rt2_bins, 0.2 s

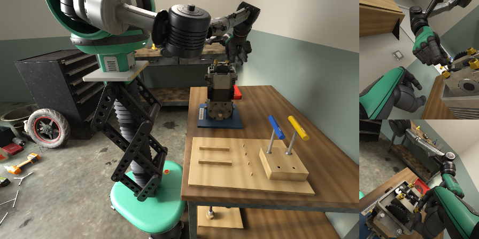R 458 81 1053, 1 3 -100, -12 99 3, 3, tips 17 33 106, 18 59 109, 6 43 71, -10 41 62, -21 40 56. L 536 156 1043, 30 -50 -81, -37 72 -59, 7, tips 15 -32 124, 15 -62 125, 6 -44 74, -10 -40 66, -22 -39 60. Base. Camera 313 -736 1242, -11 85 -51, 99 9 -6

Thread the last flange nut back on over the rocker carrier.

0 128 128 126 128 128 128 254 128 128 128 128 128 128 128 128 128 128 128 128 128 128 128 128 128 128 128 128 128 237 128 128 128 128 128 128 128 128 128 128 128 128 128 128 128 128 128 128
